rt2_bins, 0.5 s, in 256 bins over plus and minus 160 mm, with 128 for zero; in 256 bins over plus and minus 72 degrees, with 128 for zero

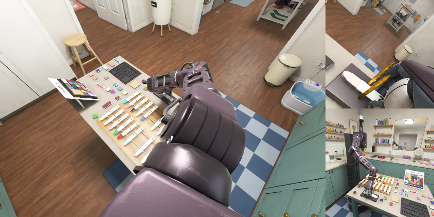R 320 -583 23, 4 -4 -100, -29 -96 2, 15, tips 13 26 105, 20 53 106, 6 54 106, -8 35 47, -18 35 43. Base. Head -64 56. Camera 82 -66 707, 24 -50 -83, -90 -44 0

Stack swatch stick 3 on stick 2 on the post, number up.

0 129 129 182 128 128 128 170 128 123 128 128 132 128 128 132 128 128 127 133 128 127 131 128 128 128 128 128
